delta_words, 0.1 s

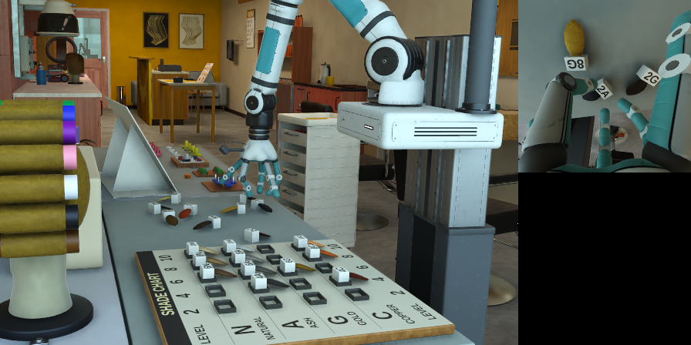R 5 381 1776, 0 100 0, 73 0 68, 45, tips 0 -31 146, 113 -36 129, 18 25 147, -18 25 147, -113 -37 129. Base. Camera 433, 0 18 98, 100 -2 0

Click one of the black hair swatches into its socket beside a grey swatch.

R down 4 away 1 open 1t500500500i500500500m499500500r500500500l500500500 B500500500
